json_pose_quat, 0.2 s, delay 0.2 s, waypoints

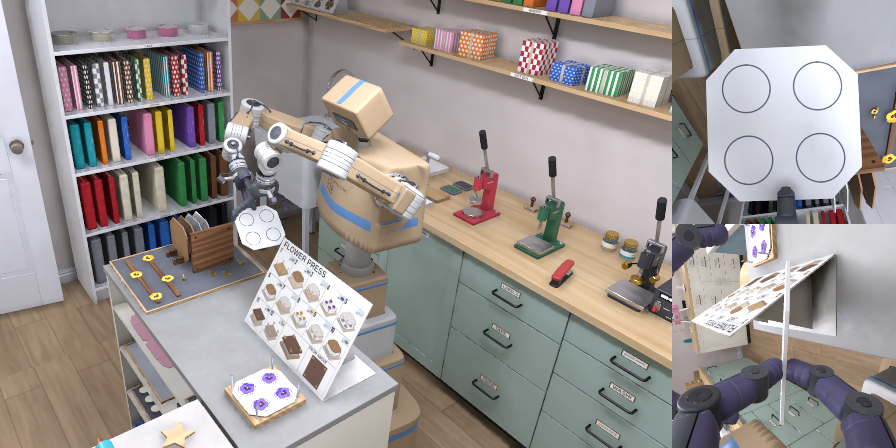R 392 -62 1148, 0 82 -57, 0 -57 -82, 0, tips 0 -7 145, 0 7 146. L 393 14 1157, 0 -26 -97, 100 0 0, 126, tips 0 94 133, 0 -93 134. Base. Camera 997 1561 2031, -44 -76 -48, -88 47 5
{"right": {"position": [0.392, -0.062, 1.148], "rotation": [0.463, -0.886, -0.001, 0.002], "gripper": 0.000, "thumb": [0.000, -0.007, 0.145], "index": [0.000, 0.007, 0.146]}, "left": {"position": [0.393, 0.014, 1.157], "rotation": [0.091, 0.701, 0.701, -0.091], "gripper": 0.126, "thumb": [0.000, 0.094, 0.133], "index": [0.000, -0.093, 0.134]}, "base": [0.000, 0.000, 0.000]}

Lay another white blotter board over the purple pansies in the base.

{"right": {"position": [0.392, -0.062, 1.149], "thumb": [0.000, 0.007, 0.138], "index": [0.000, -0.014, 0.134]}, "left": {"position": [0.392, 0.003, 1.112], "thumb": [0.000, 0.092, 0.134], "index": [0.000, -0.092, 0.135]}}
